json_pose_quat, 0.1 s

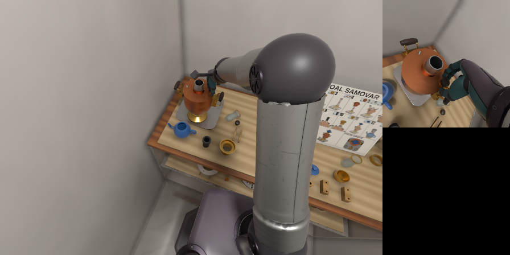R 566 289 254, -1 -1 -100, 91 42 -1, 29, tips 14 25 124, 24 68 125, 6 69 126, -10 41 63, -22 40 55. Base. Camera 6 179 858, 48 18 -86, 35 -94 0
{"arm": {"position": [0.566, 0.289, 0.254], "rotation": [0.001, -0.537, -0.843, 0.006], "gripper": 0.029, "thumb": [0.014, 0.025, 0.124], "index": [0.024, 0.068, 0.125], "middle": [0.006, 0.069, 0.126], "ring": [-0.010, 0.041, 0.063], "little": [-0.022, 0.040, 0.055]}, "base": [0.000, 0.000, 0.000]}

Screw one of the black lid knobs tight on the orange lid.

{"arm": {"position": [0.567, 0.290, 0.258], "rotation": [0.001, -0.403, -0.915, 0.001], "thumb": [0.015, 0.025, 0.124], "middle": [0.006, 0.069, 0.125], "ring": [-0.010, 0.041, 0.064], "little": [-0.022, 0.040, 0.057]}}
